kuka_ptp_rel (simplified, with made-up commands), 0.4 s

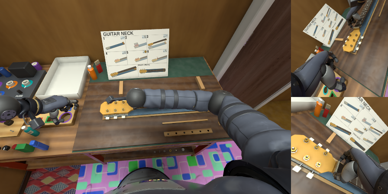R joints 54 21 -81 107 20 -92 84, 494 -11 929, 0 0 -100, 100 -8 0, 25, tips 15 19 124, 15 74 126, 6 44 71, -10 41 63, -21 39 57. L joints 69 82 -88 123 73 -40 6, 436 283 993, 0 1 -100, -77 63 1, 36, tips 15 -12 112, 15 -82 113, 6 -43 74, -10 -41 66, -21 -40 59. Torso joints 789. Base. Head -9 54. Camera 123 -11 1493, 58 -9 -81, -16 -99 0

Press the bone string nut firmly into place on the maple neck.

R: PTP_REL {A1 0.24, A2 -0.02, A3 0.27, A4 0.18, A5 0.30, A6 -0.31, A7 -0.18}
R: GRIP(9.6)
L: GRIP(36.4)
